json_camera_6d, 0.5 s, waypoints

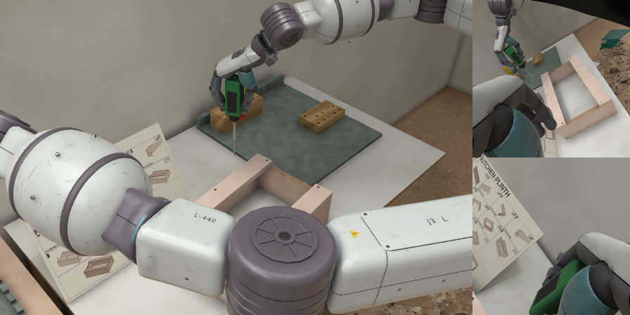R -6 -142 1354, 2 77 63, -96 -17 23, 35, tips 22 29 153, 34 85 155, 9 85 155. L -254 101 934, -1 77 63, -59 51 -63, 51, tips 21 -22 153, 30 -93 155, 6 -93 155. Base. Camera 1078, 0 -77 -63
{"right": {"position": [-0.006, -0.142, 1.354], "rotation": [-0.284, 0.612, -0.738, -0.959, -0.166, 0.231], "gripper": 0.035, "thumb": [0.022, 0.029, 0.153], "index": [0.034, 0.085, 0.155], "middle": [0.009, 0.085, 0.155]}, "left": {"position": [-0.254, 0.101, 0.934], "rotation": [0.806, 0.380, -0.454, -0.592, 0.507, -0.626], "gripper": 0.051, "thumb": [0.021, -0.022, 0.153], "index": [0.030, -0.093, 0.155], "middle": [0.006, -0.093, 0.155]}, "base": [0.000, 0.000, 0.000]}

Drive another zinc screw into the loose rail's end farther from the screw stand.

{"right": {"position": [-0.103, -0.037, 1.217], "rotation": [-0.283, 0.612, -0.738, -0.959, -0.167, 0.229], "gripper": 0.020, "thumb": [0.027, 0.071, 0.137], "index": [0.031, 0.061, 0.148], "middle": [0.008, 0.064, 0.146]}, "left": {"position": [-0.254, 0.101, 0.934], "rotation": [0.806, 0.380, -0.454, -0.592, 0.507, -0.627], "gripper": 0.051, "thumb": [0.021, -0.022, 0.153], "index": [0.030, -0.093, 0.155], "middle": [0.005, -0.093, 0.155]}, "base": [0.000, 0.000, 0.000]}
